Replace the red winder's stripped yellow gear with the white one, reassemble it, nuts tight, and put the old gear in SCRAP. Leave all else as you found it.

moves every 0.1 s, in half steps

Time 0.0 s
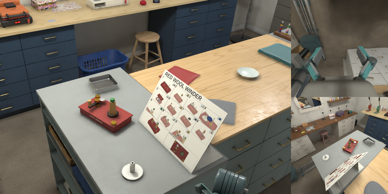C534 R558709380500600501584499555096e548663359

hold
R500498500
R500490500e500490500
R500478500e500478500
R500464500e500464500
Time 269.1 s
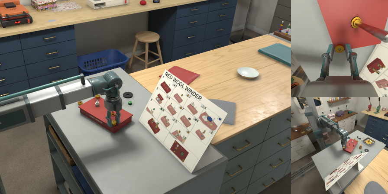C534 R468731539500600500569500572034e447676527

R500500500500346500500
R500500500500354500481
R500500500500396500500
R500500500500454500500
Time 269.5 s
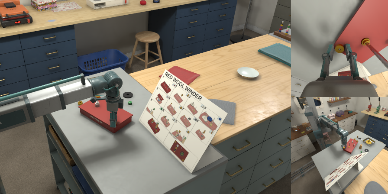C534 R468731539499600500501500600031e447676527

R500500500500530500500
R500500500500592500500
R500500500500632500500
R500500500498648499500
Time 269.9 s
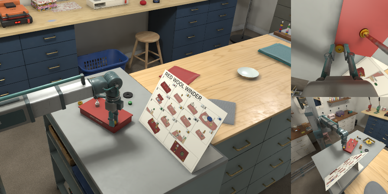C534 R468731539499600500549500587024e447676527

R500500500498652499500
R500500500498654499500
R500500500500654500500
R500500500500654500500
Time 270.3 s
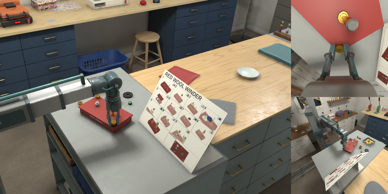C534 R468731539500600500598500517024e446676527

R500500500500652500500
R500500500500654500500
R500500500500654500500
R500500500500654500500
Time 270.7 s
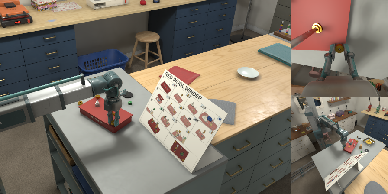C534 R468731539500600500575500434024e446676527

R500500500500654500500
R500500500500654500500
R500500500500654500500
R500500500500654500500
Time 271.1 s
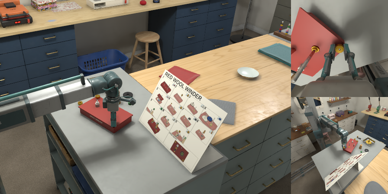C534 R468731539500600500496500400024e446676527

R500500500500652500500
R500500500500652500500
R500500500500654500500
R500500500500654500500
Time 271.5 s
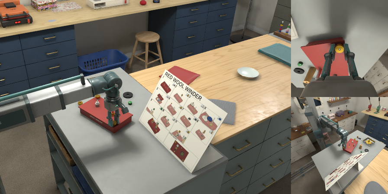C534 R468731539500600500420500440024e446676527

R500500500500654500500
R500500500500654500500
R500500500500654500500
R500500500500646500500
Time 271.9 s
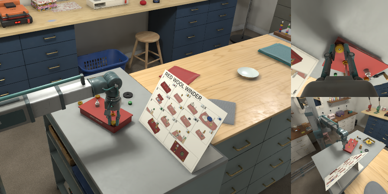C534 R468731539500600500403500524024e446676527

R500500500500604500500
R500500500500556500500
hold
hold
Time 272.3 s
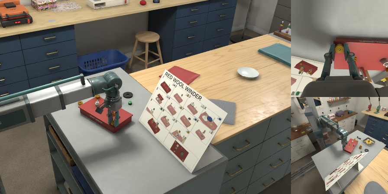C534 R468731539500600500417500556024e446676527

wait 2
R500500500500500500510
R500500500500492500500
R500500500500452500500
R500500500500408500500
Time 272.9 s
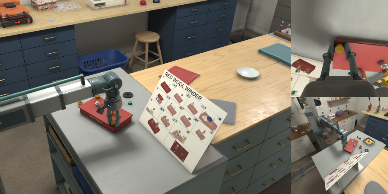C534 R468731539500600500410500544034e446676527

R500498500500372500500
R500500500500358500500
R500500500500354500500
R500500500500352500500
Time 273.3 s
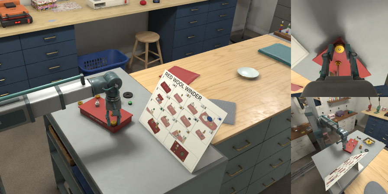C534 R468731539500600500406500465034e446676527

R500500500500352500500
R500500500500352500500
R500500500500352500500
R500500500500352500500
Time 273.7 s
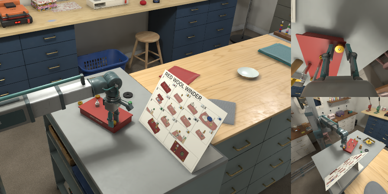C534 R468731539500600500465500406034e446676527

R500500500500352500500
R500500500500352500500
R500500500500352500500
R500500500500352500500
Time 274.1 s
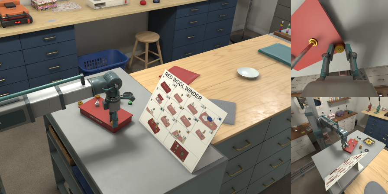C534 R468731539500600500548500412034e446676527

R500500500500354500500
R500500500500354500500
R500500500500352500500
R500500500500352500500
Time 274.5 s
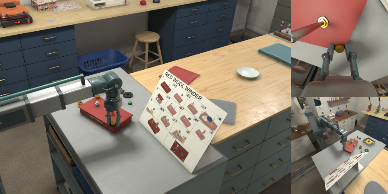C534 R468731539500600500598500478034e447676527

R500500500500352500500
R500500500500352500500
R500500500500352500500
R500500500500352500500
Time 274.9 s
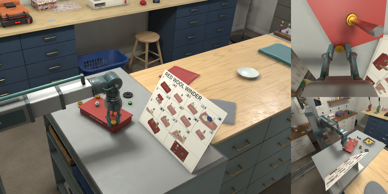C534 R468731539500600500580500560034e447676527

R500500500500352500500
R500500500500352500500
R500500500500352500500
R500500500500362500481
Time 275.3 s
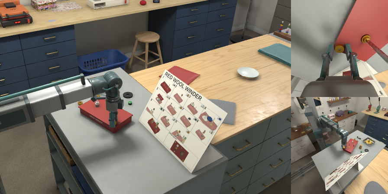C534 R468731539500600500507500600034e447676527

R500500500500402500500
R500500500500456500500
R500500500500528500500
R500500500500588500500
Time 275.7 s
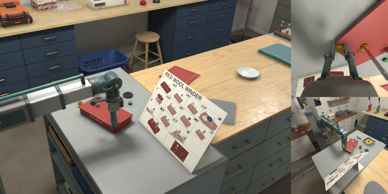C534 R468731539500600500488500599025e447676527

R500500500500626500500
R500500500500642500500
R500500500500646500500
R500500500500648500500
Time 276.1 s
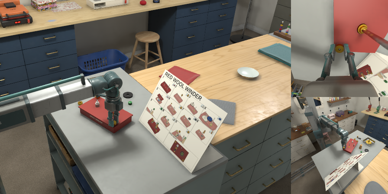C534 R468731539500600500563500577024e447676527

R500500500500648500500
R500500500500648500500
R500500500500648500500
R500500500500648500500
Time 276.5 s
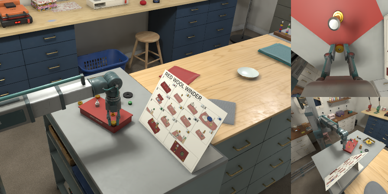C534 R468731539500600500600500503024e447676527

R500500500500648500500
R500500500500648500500
R500500500500648500500
R500500500500648500500
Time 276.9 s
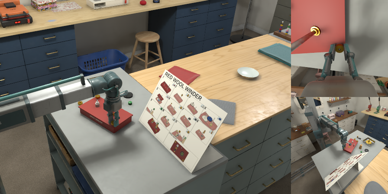C534 R468731539500600500568500426024e446676527

R500500500500648500500
R500500500500648500500
R500500500499648502500
R500500500499648502500
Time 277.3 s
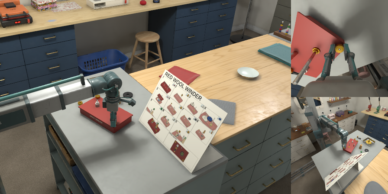C534 R468731539500600500488500401024e446676527

R500500500499648502500
R500500500500648500500
R500500500500648500500
R500500500500648500500
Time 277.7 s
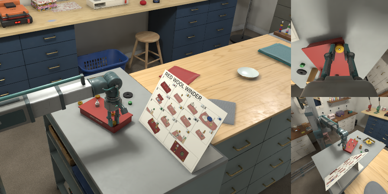C534 R468731539500600500418500443024e447676527

R500500500500648500500
R500500500500648500500
R500500500500650500500
R500498500500642500500
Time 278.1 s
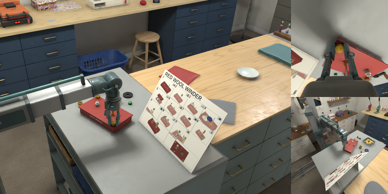C534 R468732539500600500403500524025e446676527

R500500500500604500500
hold
hold
hold
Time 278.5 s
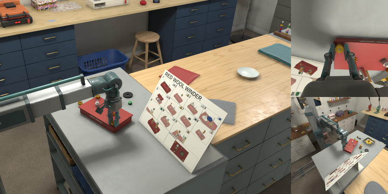C534 R468732539500600500417500556024e446676527

hold
hold
R500498500500516500500
R500498500500528500500
R500498500500526500500
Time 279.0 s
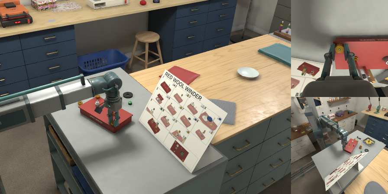C534 R468732539500600500422500562024e446676527

hold
R500498500500508500500
hold
hold
hold
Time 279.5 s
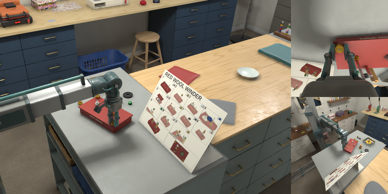C534 R468732539500600500424500565024e446676527

hold
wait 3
R500498500500502500511
hold
hold
